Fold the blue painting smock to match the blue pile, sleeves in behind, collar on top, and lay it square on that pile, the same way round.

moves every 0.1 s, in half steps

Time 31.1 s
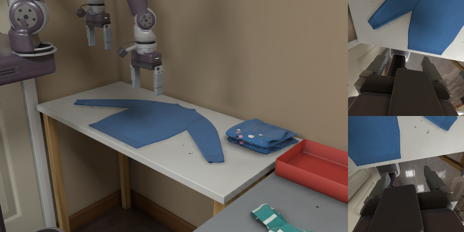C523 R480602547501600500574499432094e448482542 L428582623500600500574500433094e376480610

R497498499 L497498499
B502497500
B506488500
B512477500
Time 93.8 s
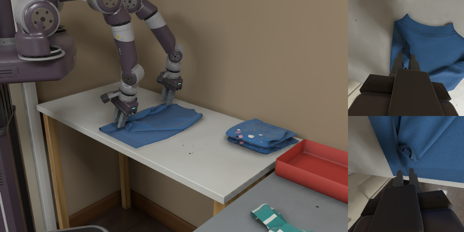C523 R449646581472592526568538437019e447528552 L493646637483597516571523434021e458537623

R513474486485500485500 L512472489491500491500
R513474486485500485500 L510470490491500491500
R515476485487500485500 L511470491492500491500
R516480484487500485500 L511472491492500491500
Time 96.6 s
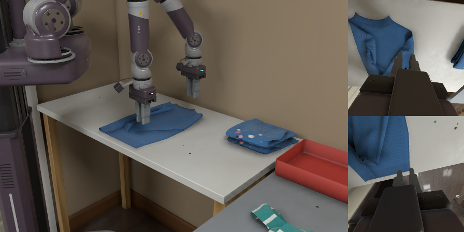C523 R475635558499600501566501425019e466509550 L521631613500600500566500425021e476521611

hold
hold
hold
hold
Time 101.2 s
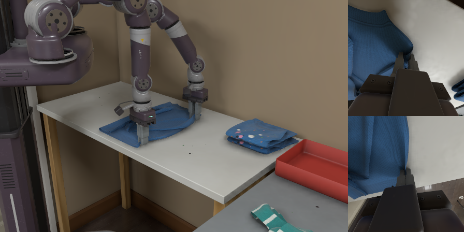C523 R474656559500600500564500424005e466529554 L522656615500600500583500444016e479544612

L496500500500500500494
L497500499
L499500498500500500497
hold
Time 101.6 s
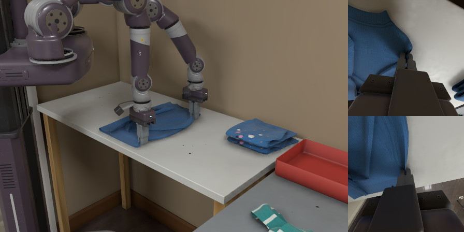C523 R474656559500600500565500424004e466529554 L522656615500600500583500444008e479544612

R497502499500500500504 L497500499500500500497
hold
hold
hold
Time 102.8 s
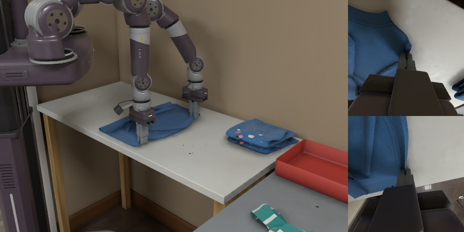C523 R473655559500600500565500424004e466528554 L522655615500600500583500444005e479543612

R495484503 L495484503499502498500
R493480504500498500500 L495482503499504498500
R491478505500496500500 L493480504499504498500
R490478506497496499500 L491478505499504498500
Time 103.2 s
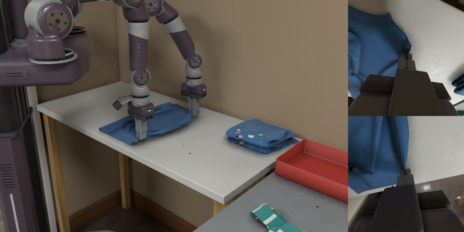C523 R472651561501600500567499425004e465525555 L521651616501600499581498441005e479539613

R488478507497496499500 L491478508499506498500
R484478509497496499500 L489480509499506498500
R484478512498496497500 L487478510498506497500
R480480513498496497500 L488478511495506496500
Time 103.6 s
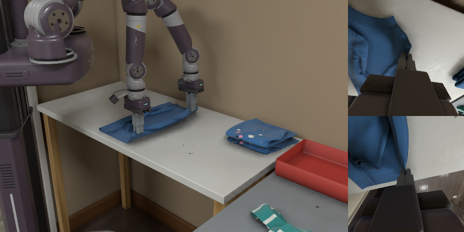C523 R469646563503600498569496427004e464520561 L519647618504600498578496438005e477533615

R479482516496496497500 L484482512494506494500
R478486517495496496500 L485484513493506492500
R478490517495496496500 L483488514493506492500
R478494517494496494500 L481492515493506492500
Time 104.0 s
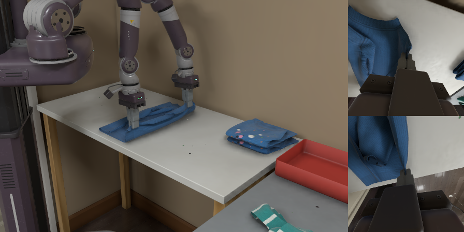C523 R465643567505600495570492429004e460516569 L516644621508599493575489435005e475528619

R476498518494496494500 L482496513493506492500
R478502517494494494500 L482500513491506491500
R479506516494494494500 L484504512490506490500
R481512515493496492500 L486506512490506490500
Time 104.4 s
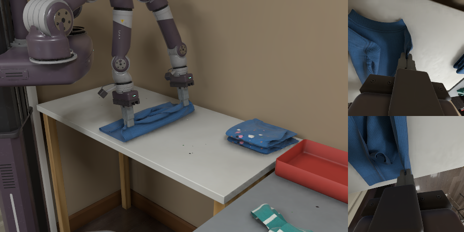C523 R460644572511599489572485433004e454518577 L512645624515598485571479433005e471527624

R485514513493496492500 L488508511491506489500
R487514510493496492500 L489510509491506489500
R488516507495496491500 L490512506490506490500
R490516506495496491500 L491514505490504490500
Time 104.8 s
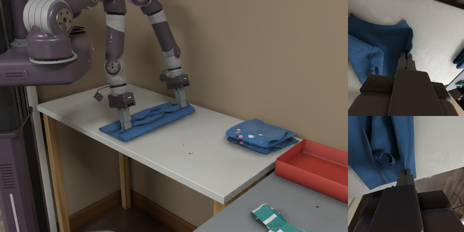C523 R457648574517597485573477436004e448522584 L510648627522595477566468432005e466531628

R491516505493496492500 L494514501490504490500
R493516504494498494500 L496512500492504491500
R494514501497498495500 L497510502493504492500
R496510500497498495500 L497506502493502492500
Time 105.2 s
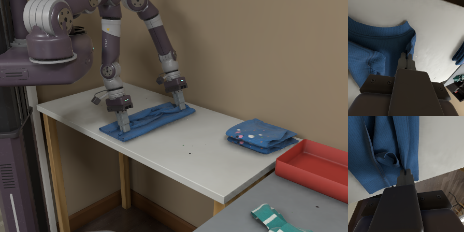C523 R456652575522596481573471438004e443527587 L509651628527592470562460432005e462537631

R497508499497498495500 L497504499494502494500
L499502498
hold
hold
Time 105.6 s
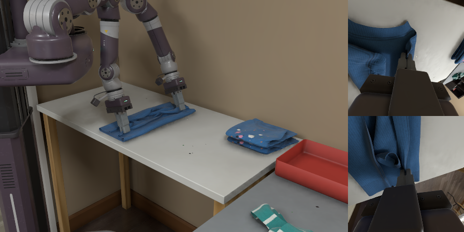C523 R456653575524595480573469439004e442528588 L509651628528591469561458433005e461539632

hold
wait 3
L498498497
R500500496
hold
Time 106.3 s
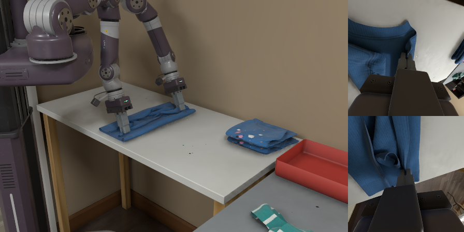C523 R456653575524595480573469439004e442528588 L509652627528591469561458433005e461539632

R499498498
hold
hold
L499498498
R498500497500500500516 L499498498500500500517
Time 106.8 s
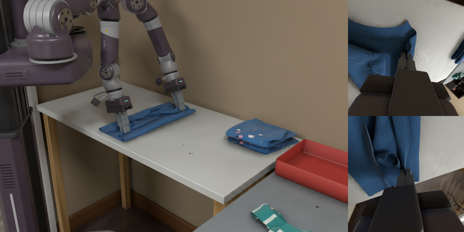C523 R456652575524595480573469439004e442528588 L509652627528591469561458433005e461539632

hold
hold
hold
hold
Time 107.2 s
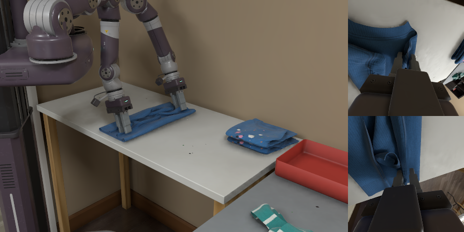C523 R456653575524595480573469439020e442528588 L509652627528591469561458433022e461539632

hold
hold
R496496500501500502500 L494494501503500501500
R492494502503500505500 L491490505504500503500
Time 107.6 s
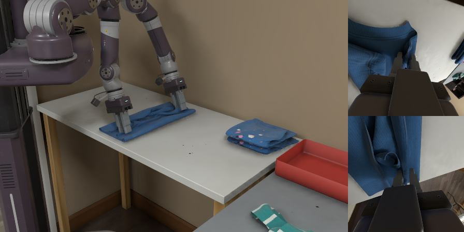C523 R456652575523595481573470439020e442528588 L509651628528591469561459432022e461538632

R487492505506500506500 L489486509505500504500
R485490506507500508500 L486484512507500505500
R485488506509500511500 L484482512508500507500
R487484505511500512500 L483478510510502510500
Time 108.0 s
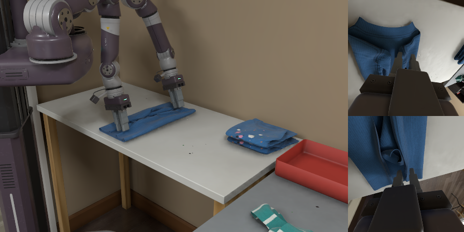C523 R453651577517597485575477438020e443525586 L506648630524593474562464431022e461534632

R490480503511500512500 L482474508513504511500
R493476499509500511500 L482470508514504513500
R494470497509502511500 L482470505514506513500
R494468497509500511500 L483470503514508513500
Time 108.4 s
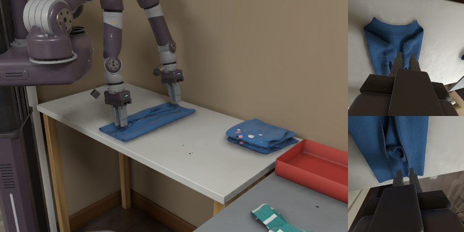C523 R452645578509599493576489436020e446519581 L503643632515597482562476426022e464525631

R496470497508498509500 L484470500516512512500
R500472496507494508500 L485470497514518508500
R506474490503492505500 L485472497511520508500
R510478485502492503500 L484474495511520508500
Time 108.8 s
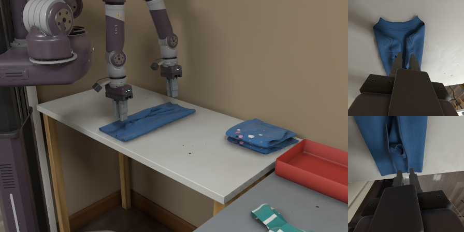C523 R452640577503600498579496438020e448512574 L500637633508599490556487418022e466517628

R515480485502492503500 L488476495510520506500
R518482483502492503500 L487478493508518507500
R517486481501494502500 L489480492507514505500
R515488482501494502500 L492484493507512505500
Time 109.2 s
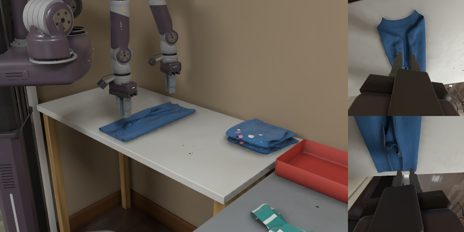C523 R456636574501600499582499443020e451509568 L497632632502600497543496410022e466512625

R513490486 L490488494506510503500
R508492489501496502500 L493490495504508503500
R503496494
hold
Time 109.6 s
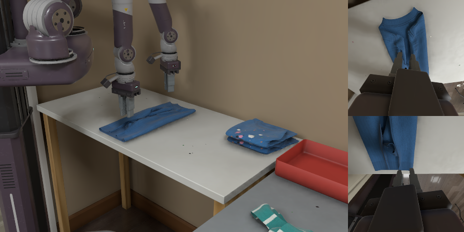C523 R458634572500600500584500446020e453507565 L496630631500600500538500407022e466510623

hold
hold
B500499503
B500497511
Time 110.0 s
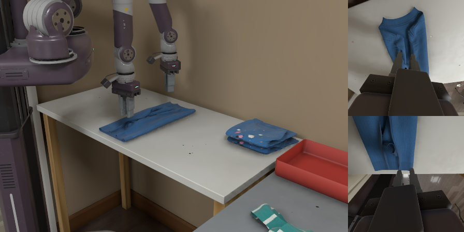C523 R458634572500600500584500446020e453508565 L496630631500600500538500407022e465510623

B500494523
B500490536
B500487547
B501484556
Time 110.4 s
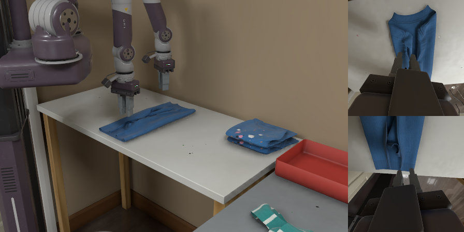C523 R457634575500600500589500455020e453508567 L489630637500600500547500412022e459510626

B501482564
B501481570
B501480574
B501479576
